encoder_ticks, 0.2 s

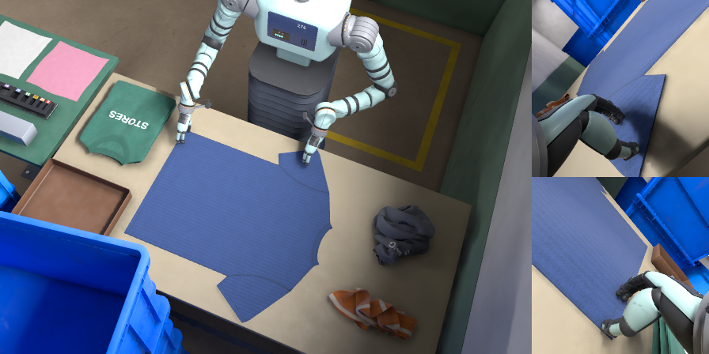R joints 0 20 -4 107 36 -77 32, 421 -294 815, 0 0 -100, 100 0 0, 44, tips 13 11 104, 18 67 105, 3 68 105. L joints -9 31 -31 126 19 -82 66, 313 195 817, 0 0 -100, -100 0 0, 43, tips 13 -12 104, 18 -67 105, 4 -68 105. Torso joints 326. Base. Camera 1421 366 2671, -45 -14 -88, -38 93 5
2049,2279,2005,3263,2457,1171,2410,44,13,11,104,18,67,105,3,68,105,1948,2404,1691,3481,2269,1110,2801,43,13,-12,104,18,-67,105,4,-68,105,326,0,0,2048

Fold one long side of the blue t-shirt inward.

2048,2278,2004,3261,2455,1175,2409,44,13,11,104,18,68,105,3,69,105,1949,2403,1690,3475,2266,1116,2801,44,13,-11,104,18,-68,105,4,-68,105,326,0,0,2048
